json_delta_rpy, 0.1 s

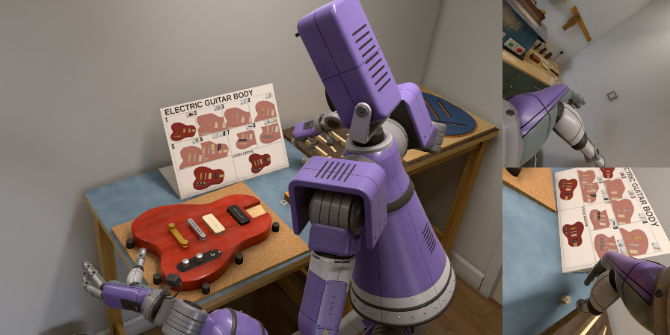R 383 -516 80, 7 -42 -91, 98 21 -2, 18, tips 15 24 124, 15 71 126, 6 43 74, -10 40 66. L 430 432 309, 72 -70 0, -69 -71 12, 96, tips 15 12 123, 21 -106 124, 4 -106 125, -13 -107 122. Base. Camera -190 1085 1181, 35 -73 -58, -88 -47 5

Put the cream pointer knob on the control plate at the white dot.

{"right": {"position": {"x": -0.1, "y": -5.7, "z": -6.9}, "rotation": {"roll": -0.1, "pitch": -0.1, "yaw": -0.6}, "grip": 0.19}}
